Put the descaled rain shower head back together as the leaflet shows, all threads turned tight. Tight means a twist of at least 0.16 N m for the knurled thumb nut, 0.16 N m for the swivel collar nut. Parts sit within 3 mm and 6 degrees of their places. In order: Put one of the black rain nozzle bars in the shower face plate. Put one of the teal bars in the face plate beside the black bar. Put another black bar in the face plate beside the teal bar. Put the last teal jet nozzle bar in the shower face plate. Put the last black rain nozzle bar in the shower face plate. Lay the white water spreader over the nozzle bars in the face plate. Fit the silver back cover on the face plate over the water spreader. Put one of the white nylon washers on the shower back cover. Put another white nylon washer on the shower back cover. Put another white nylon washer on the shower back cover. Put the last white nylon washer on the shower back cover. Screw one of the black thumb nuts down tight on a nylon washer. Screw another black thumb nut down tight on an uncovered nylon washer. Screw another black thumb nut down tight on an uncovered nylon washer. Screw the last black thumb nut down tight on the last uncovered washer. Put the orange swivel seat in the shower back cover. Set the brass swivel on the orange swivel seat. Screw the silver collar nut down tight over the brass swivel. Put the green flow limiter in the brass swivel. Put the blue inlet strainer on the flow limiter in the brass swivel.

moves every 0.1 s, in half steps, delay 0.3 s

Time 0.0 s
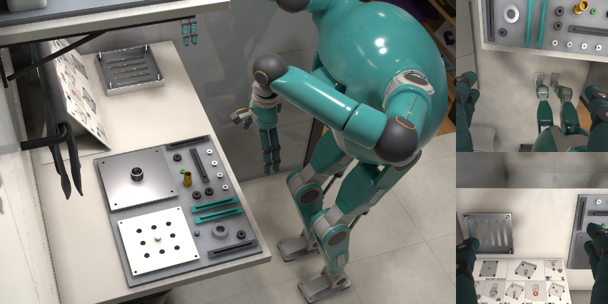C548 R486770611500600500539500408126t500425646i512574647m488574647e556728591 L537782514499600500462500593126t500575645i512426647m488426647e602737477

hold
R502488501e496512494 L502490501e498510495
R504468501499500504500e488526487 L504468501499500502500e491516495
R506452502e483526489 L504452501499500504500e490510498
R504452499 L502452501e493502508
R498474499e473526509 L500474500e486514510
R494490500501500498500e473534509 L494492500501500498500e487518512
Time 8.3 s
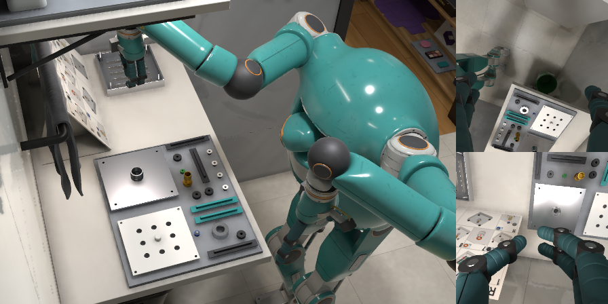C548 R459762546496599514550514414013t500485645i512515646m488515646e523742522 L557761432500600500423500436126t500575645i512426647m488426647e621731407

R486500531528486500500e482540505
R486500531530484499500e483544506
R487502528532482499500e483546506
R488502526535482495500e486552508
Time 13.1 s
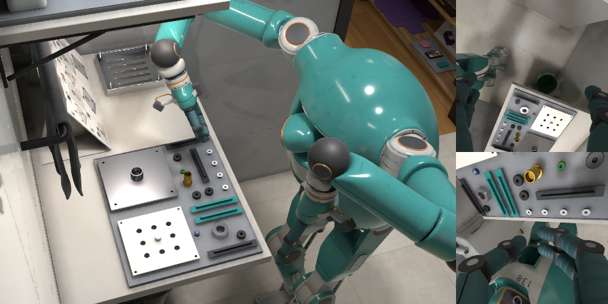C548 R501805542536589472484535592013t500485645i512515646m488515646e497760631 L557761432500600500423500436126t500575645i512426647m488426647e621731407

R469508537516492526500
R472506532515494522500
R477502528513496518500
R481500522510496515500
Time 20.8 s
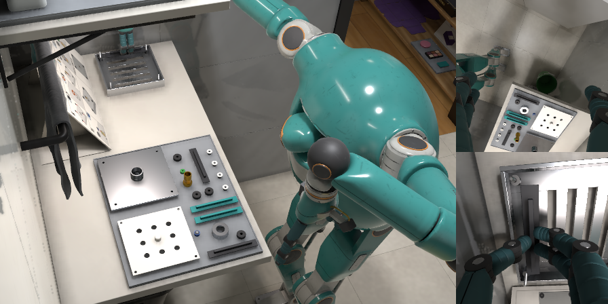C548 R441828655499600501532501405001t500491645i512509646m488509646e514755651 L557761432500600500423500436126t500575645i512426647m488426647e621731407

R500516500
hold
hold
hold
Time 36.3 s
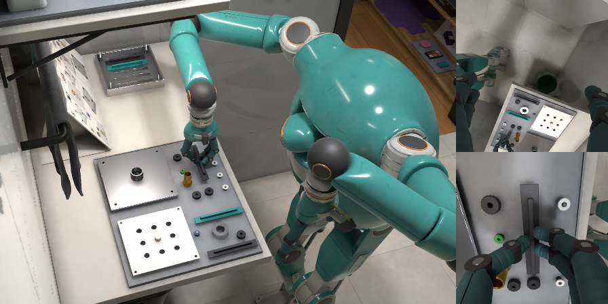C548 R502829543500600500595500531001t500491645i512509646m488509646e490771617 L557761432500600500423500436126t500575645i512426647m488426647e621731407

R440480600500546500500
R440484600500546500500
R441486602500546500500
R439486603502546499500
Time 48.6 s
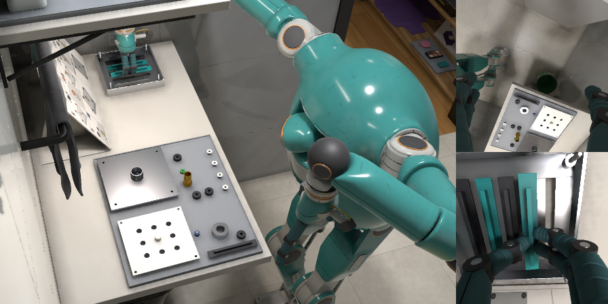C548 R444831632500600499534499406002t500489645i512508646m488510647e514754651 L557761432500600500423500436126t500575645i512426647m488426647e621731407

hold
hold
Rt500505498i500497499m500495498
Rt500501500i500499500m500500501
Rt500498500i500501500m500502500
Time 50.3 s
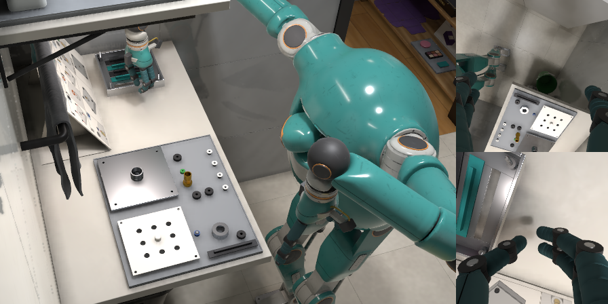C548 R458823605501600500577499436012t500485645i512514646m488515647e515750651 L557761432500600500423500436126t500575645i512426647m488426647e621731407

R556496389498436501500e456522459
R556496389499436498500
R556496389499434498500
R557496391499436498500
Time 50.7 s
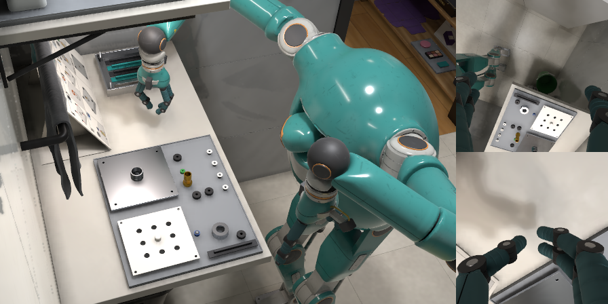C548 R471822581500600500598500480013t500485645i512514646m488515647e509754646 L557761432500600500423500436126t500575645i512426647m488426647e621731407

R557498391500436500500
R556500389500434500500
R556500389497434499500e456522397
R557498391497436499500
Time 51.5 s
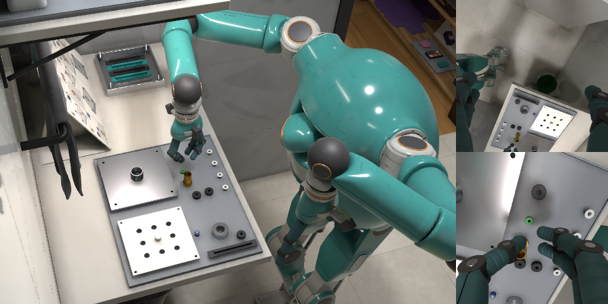C548 R495821534500600500571500570013t500485645i512514646m488515647e488766611 L557761432500600500423500436126t500575645i512426647m488426647e621731407

R558502388497436499500
R558502390498436501500
R558506390500434500500
R555508391500434500500
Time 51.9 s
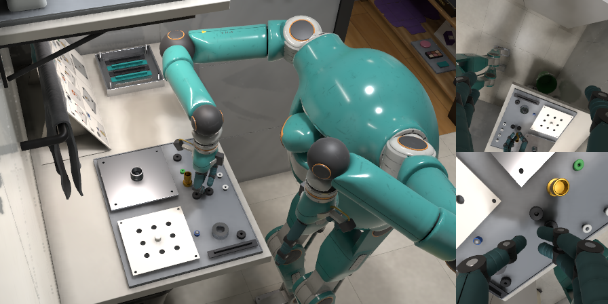C548 R509821507500600501524499597013t500485645i512514646m488515647e486770577 L557761432500600500423500436126t500575645i512426647m488426647e621731407

R552512396497440499500
R543518415497458499500
R529522442498480501500
R515514471498494501500
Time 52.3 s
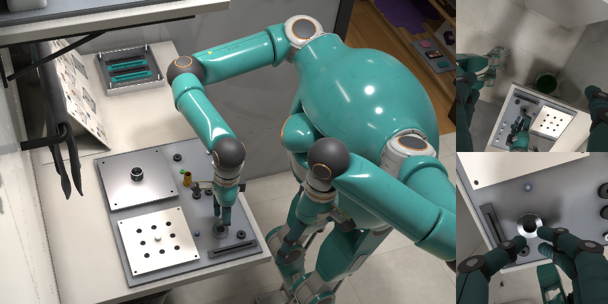C548 R520823486500600501481499598013t500485645i512514646m488515647e492769558 L557761432500600500423500436126t500575645i512426647m488426647e621731407

R505504492498498501500
R500500500
hold
R500502500
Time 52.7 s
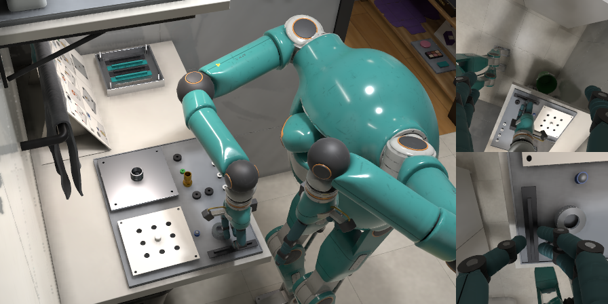C548 R526826475500600500467500594013t500485645i512514646m488515647e499770545 L557761432500600500423500436126t500575645i512426647m488426647e621731407

R500516500
R503528501
R503532501
R500528500
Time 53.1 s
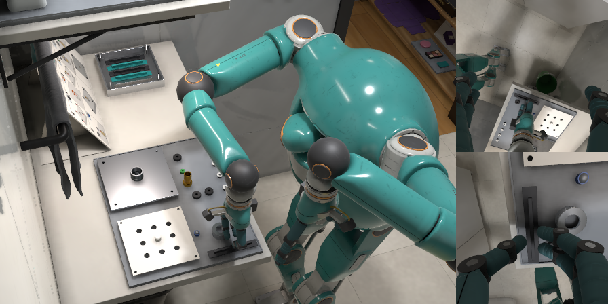C548 R526826475500600500467500594013t500485645i512514646m488515647e499770545 L557761432500600500423500436126t500575645i512426647m488426647e621731407

R500516500
hold
hold
hold
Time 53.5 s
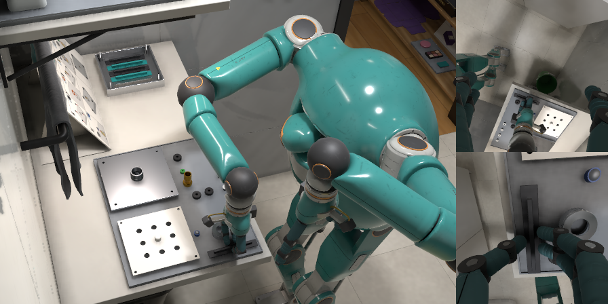C548 R526833475500600500467500594013t500485645i512514646m488515647e499774545 L557761432500600500423500436126t500575645i512426647m488426647e621731407

Rt500504500i500496500m500494499
hold
Rt500504500i500496500
Rt500504500i500495500m500501500
Rt500502500m500501500
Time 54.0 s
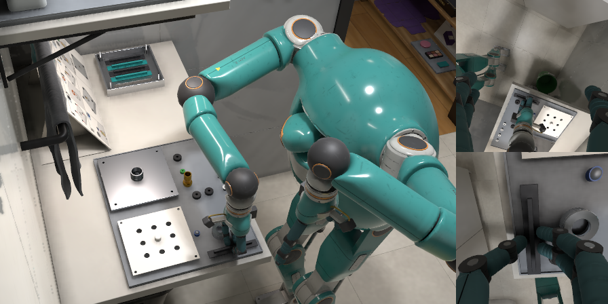C548 R526833475500600500467500594009t500486645i512512646m488512647e499774545 L557761432500600500423500436126t500575645i512426647m488426647e621731407

Ri500499500m500499500
Rt500505498i500496498m500495499
R500502500t500509496i500493497m500492498
R500494500t500510495i500492496m500493497
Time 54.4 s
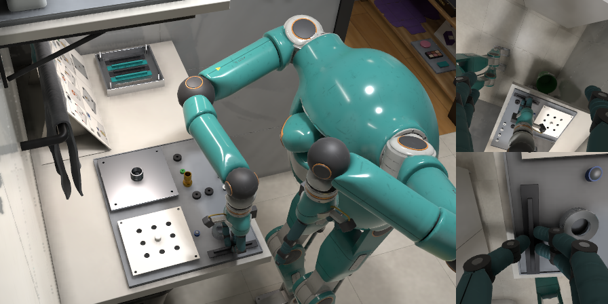C548 R526833475500600500467500594004t500489646i512510647m488511646e499774545 L557761432500600500423500436126t500575645i512426647m488426647e621731407

R500480500t500510495i500492496m500492497
R492462512500508500500i500492497
R481448535500522500500
R470442561500538500500
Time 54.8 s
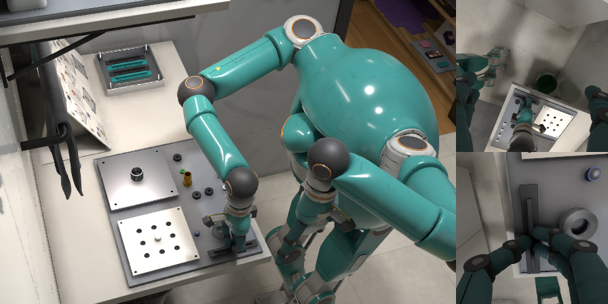C548 R526832475500600500467500594001t500490645i512509646m488509646e499774545 L557761432500600500423500436126t500575645i512426647m488426647e621731407

R459448584500552500500
R452456598499560498500
R448464604502562499500
R448470605502560499500
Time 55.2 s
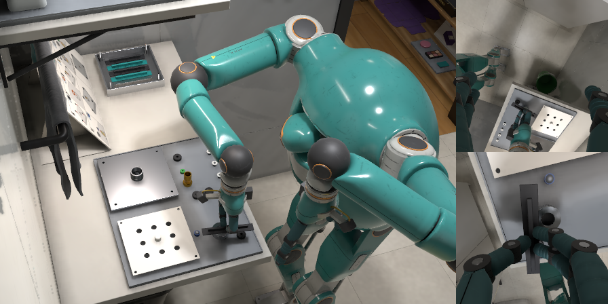C548 R521821484500600500487500599001t500490645i512509646m488509646e494769552 L557761432500600500423500436126t500575645i512426647m488426647e621731407

R446474606502560499500
R446474606500562500500
R446478606500562500500
R446480606502562499500
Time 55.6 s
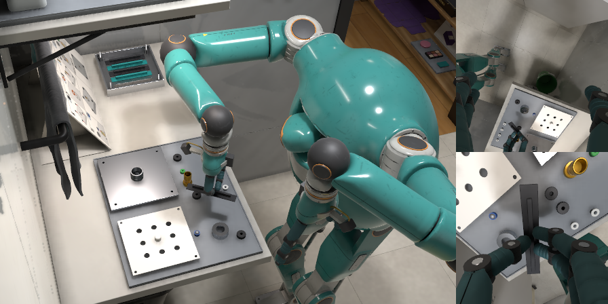C548 R510813507500600499532501595001t500490645i512509646m488509646e486766574 L557761432500600500423500436126t500575645i512426647m488426647e621731407

R447482608502562499500
R448482605502560499500
R446484606502560499500
R447486608500562500500
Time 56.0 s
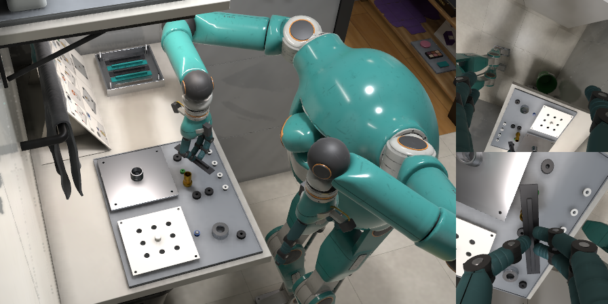C548 R498809530500600499571500570001t500490645i512509646m488509646e486762600 L557761432500600500423500436126t500575645i512426647m488426647e621731407

R447490608500562500500
R445492609502560499500
R445492607502560499500
R446494606501560502500
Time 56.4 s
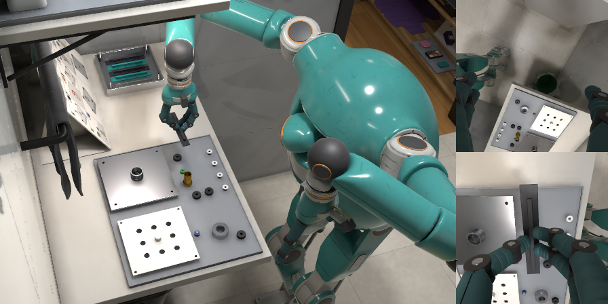C548 R487805553500600499595500531001t500490645i512509646m488509646e493757625 L557761432500600500423500436126t500575645i512426647m488426647e621731407

R446498606501560502500
R445502609502562499500
R445504609502560499500
R445510609501560502500
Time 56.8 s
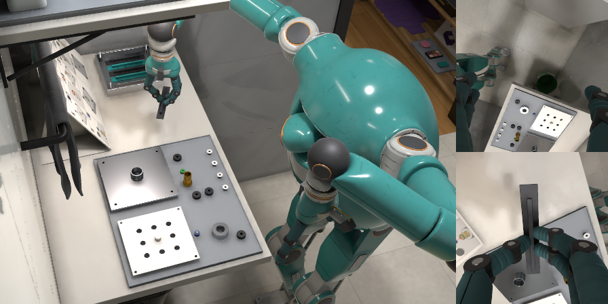C548 R475804577500600499599500486001t500490645i512509646m488509646e506751642 L557761432500600500423500436126t500575645i512426647m488426647e621731407

R448514605501560502500
R448524604501562502500
R448534604501562502500
R453552595502560499500
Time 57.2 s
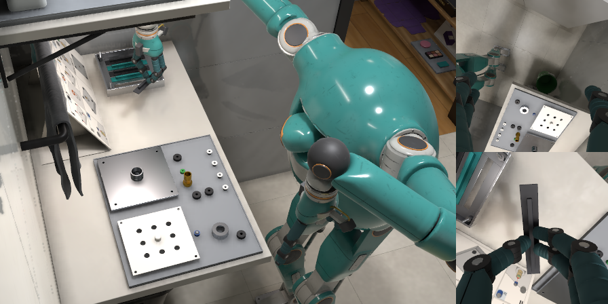C548 R462806603500600500580500439001t500490645i512509646m488509646e518745652 L557761432500600500423500436126t500575645i512426647m488426647e621731407

R460570580502560499500
R473580558501548502500
R486570531501526502500
R495548510501508502500e492508497
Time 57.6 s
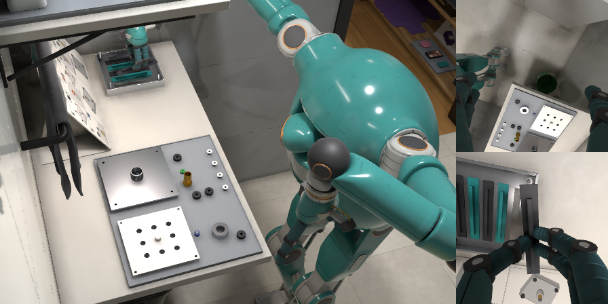C548 R452817623501600500544499410001t500490645i512509646m488509646e519747653 L557761432500600500423500436126t500575645i512426647m488426647e621731407

R499522503
hold
hold
hold
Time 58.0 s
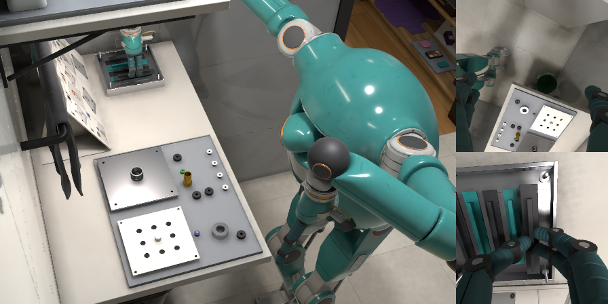C548 R450828627500600500533500406001t500490645i512509646m488509646e517750653 L557761432500600500423500436126t500575645i512426647m488426647e621731407

R500510500
R499520498501500497500
R499526498
R500524500
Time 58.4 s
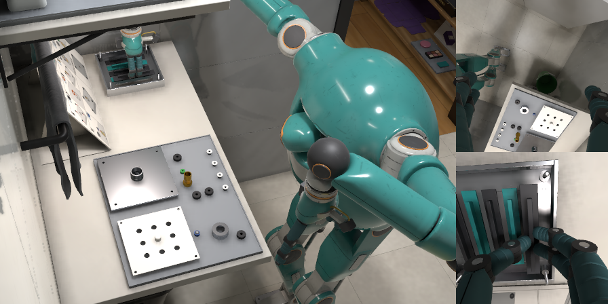C548 R450828627500600500533500406001t500490645i512509646m488509646e517749653 L557761432500600500423500436126t500575645i512426647m488426647e621731407

hold
hold
R500500500
hold
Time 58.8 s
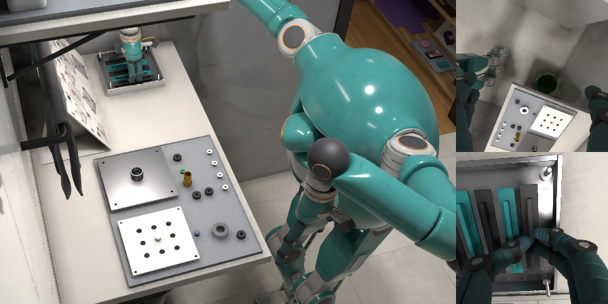C548 R450833627501600500533500406001t500490645i512509646m488509646e516752652 L557761432500600500423500436126t500575645i512426647m488426647e621731407

hold
R497500499499498498500
R494500496
hold
hold
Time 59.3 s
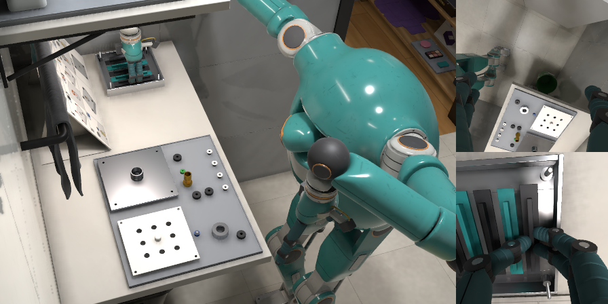C548 R450833627501600500533500406001t500490645i512509646m488509646e516752652 L557761432500600500423500436126t500575645i512426647m488426647e621731407

hold
Rt500507497i500493497m500494497
Rt500502499i500498499m500498499
Rt500499500i500501500m500501500
R500498500t500498500i500502500m500502500
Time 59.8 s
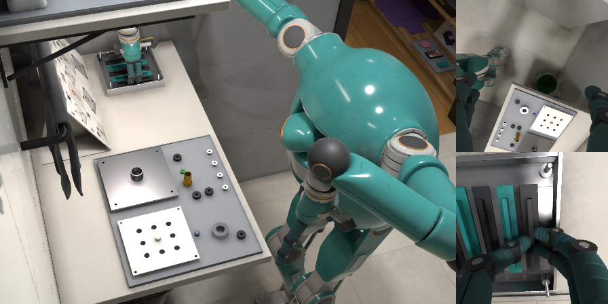C548 R449833627502600500534500406001t500490645i512509646m488509646e515753652 L557761432500600500423500436126t500575645i512426647m488426647e621731407

R500482500t500497500i500503500m500503500
R500464496i500503500m500503500
R506458466i500503500m500503500
R514464430t500499500
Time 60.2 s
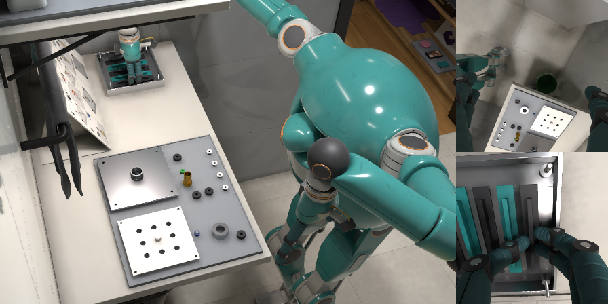C548 R449833627502600500534500406005t500488645i512510647m488510646e515753652 L557761432500600500423500436126t500575645i512426647m488426647e621731407

R520474402t500499500
R523480386i500501500m500501500
R526486377500502500500
R524490377t500499500
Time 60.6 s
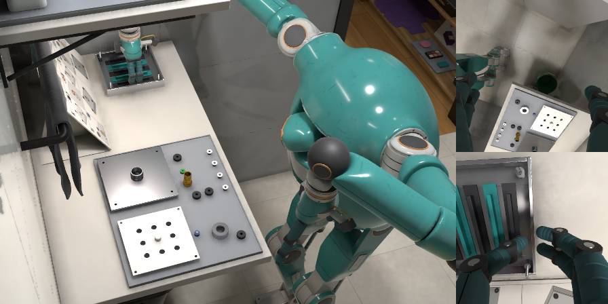C548 R451824617501600500534500406010t500486645i512513647m488513646e515750651 L557761432500600500423500436126t500575645i512426647m488426647e621731407

R524492377
R524494379
R526494379e452520441
R526496379499500503500e450518431
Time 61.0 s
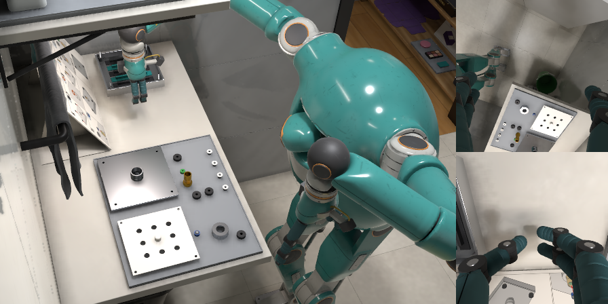C548 R456822591501600500533500406012t500485645i512514647m488514646e508754645 L557761432500600500423500436126t500575645i512426647m488426647e621731407

R524496377e452520424
R524496379
R524496377
R524500379
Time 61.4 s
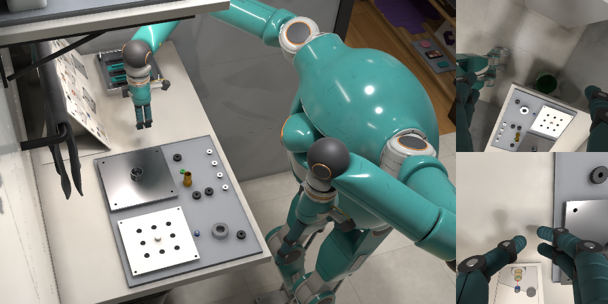C548 R462821564500600500533500406012t500485645i512514647m488514646e498759633 L557761432500600500423500436126t500575645i512426647m488426647e621731407

R524500379
R526498379
R524500379501502502500
R524502377
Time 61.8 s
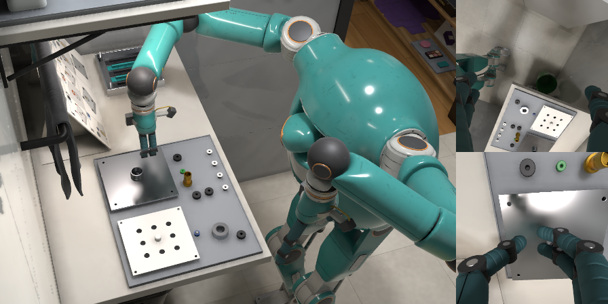C548 R468820535501600500533500406012t500485645i512514647m488514646e487765607 L557761432500600500423500436126t500575645i512426647m488426647e621731407

R526502377
R526504377
R524508379499500503500
R524512384
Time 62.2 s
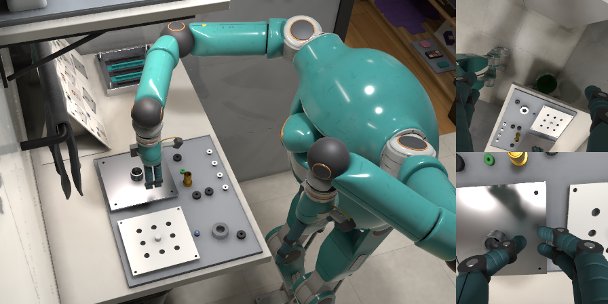C548 R473820512500600501532501405012t500485645i512514647m488514646e485766588 L557761432500600500423500436126t500575645i512426647m488426647e621731407

R520518407
R514522435
R505516468
hold
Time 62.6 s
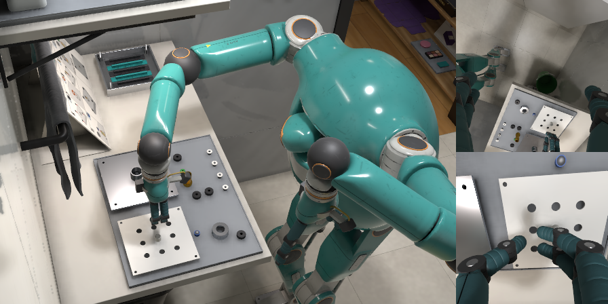C548 R478822486500600501532501405012t500485645i512514647m488514646e490767562 L557761432500600500423500436126t500575645i512426647m488426647e621731407

hold
hold
R500516500498498501500t500498500i500502500m500503500
R499530498
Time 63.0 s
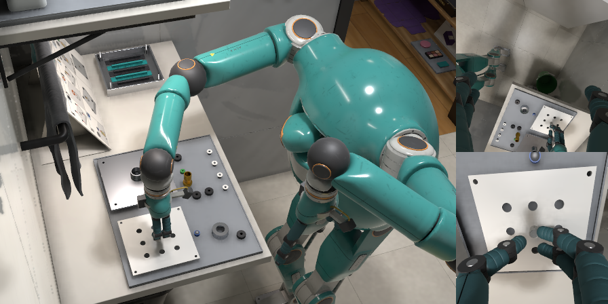C548 R479825480499600501532501405012t500485645i512514647m488514646e493768553 L557761432500600500423500436126t500575645i512426647m488426647e621731407

R500534500i500502500m500502500
R500528500
R500516500
hold
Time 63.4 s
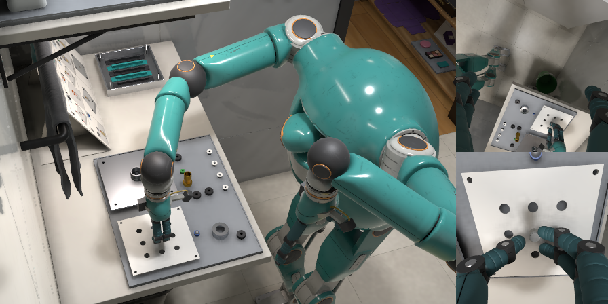C548 R479829480499600500533500406016t500483645i512516647m488516646e493770554 L557761432500600500423500436126t500575645i512426647m488426647e621731407

hold
R498500501t500503500i500496500m500496500
Rt500504500i500495500
Rt500504500i500495500m500496500
Rt500504500i500495500m500495500
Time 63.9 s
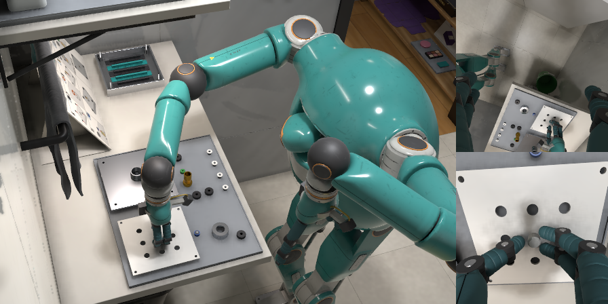C548 R479832480499600500533500406016t500483645i512516647m488516646e494772554 L557761432500600500423500436126t500575645i512426647m488426647e621731407

Rt500499500i500495500m500495500
Rt500501500i500499500m500499500
Rt500505498i500497498m500498498
Rt500511496i500495497m500495497
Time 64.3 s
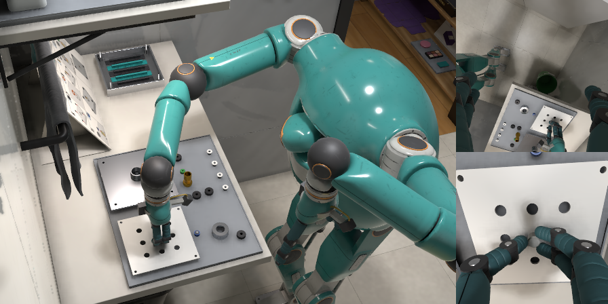C548 R479832480499600500533500406008t500486646i512511647m488512647e494772554 L557761432500600500423500436126t500575645i512426647m488426647e621731407

Rt500512495i500493497m500493497
R500490500t500510496
R500480504i500492497m500492497
R494468530
R489464560499500498500
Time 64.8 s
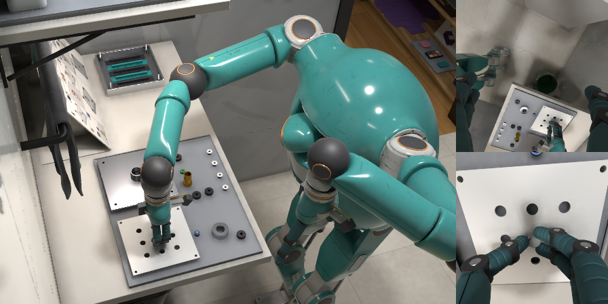C548 R479832480499600500533500406005t500488645i512510646m488512646e494772554 L557761432500600500423500436126t500575645i512426647m488426647e621731407

R482468582
R480476593
R479478596
R480480598
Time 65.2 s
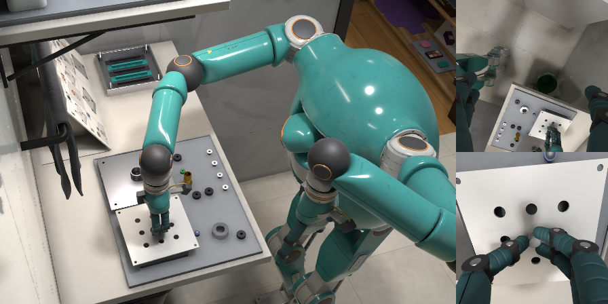C548 R477825489499600499533500406005t500488645i512510646m488511646e489768566 L557761432500600500423500436126t500575645i512426647m488426647e621731407

R480484598
R480486598
R480486598
R480486598
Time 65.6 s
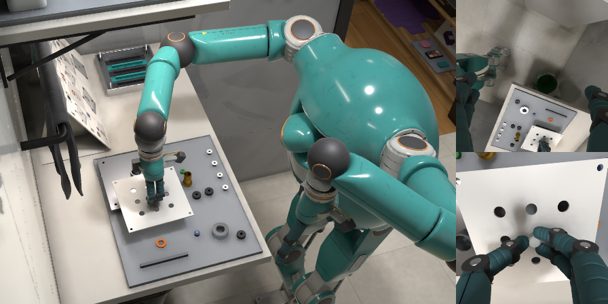C548 R473821507499600499533499406005t500488645i512510646m488511646e485767581 L557761432500600500423500436126t500575645i512426647m488426647e621731407

R480488598
R480490600
R478488598
R478490598
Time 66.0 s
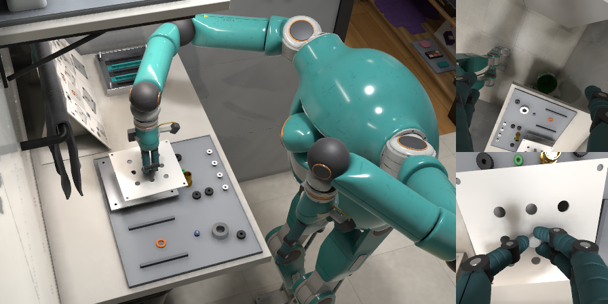C548 R469818528499600499533499406005t500488645i512510646m488511646e486764602 L557761432500600500423500436126t500575645i512426647m488426647e621731407

R480490598
R480492598
R480492598501500497500
R478492600e541472562
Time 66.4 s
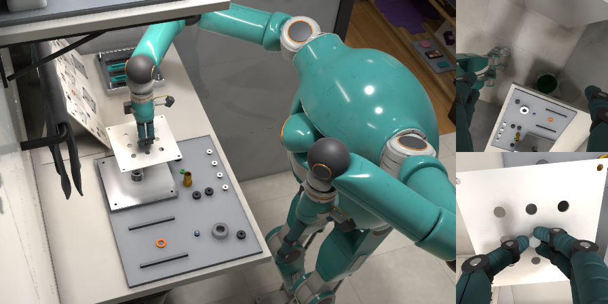C548 R463816552499600499533500406005t500488645i512510646m488511646e493760624 L557761432500600500423500436126t500575645i512426647m488426647e621731407

R478494600
R478494598
R480496598
R478496598
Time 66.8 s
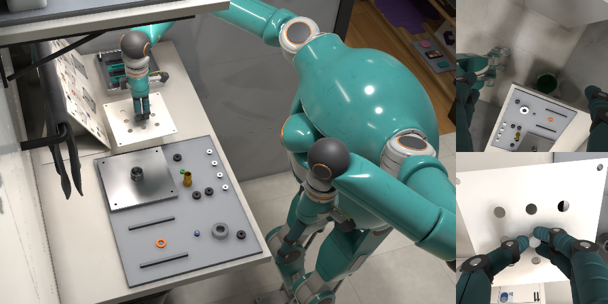C548 R460814571500600500533499406005t500488645i512510646m488511646e499757635 L557761432500600500423500436126t500575645i512426647m488426647e621731407

R478498598
R478498600
R480500600
R480502598
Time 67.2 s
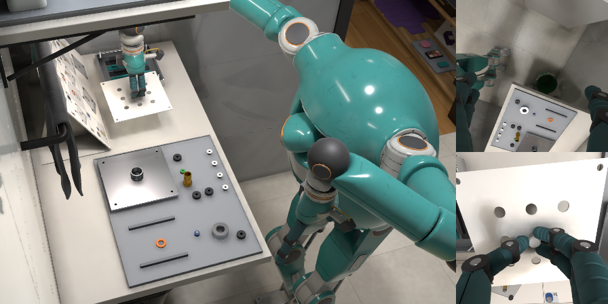C548 R455813592500600500533500406005t500488645i512510646m488511646e508752645 L557761432500600500423500436126t500575645i512426647m488426647e621731407

R478506600
R478510600
R480516598
R481524591
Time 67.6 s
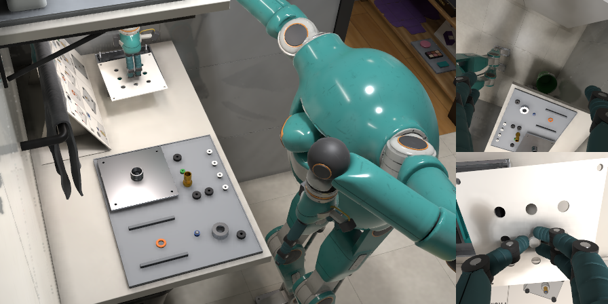C548 R450813614500600500533499406005t500488645i512510646m488511646e515748651 L557761432500600500423500436126t500575645i512426647m488426647e621731407

R485532572
R490536547
R495526521
hold
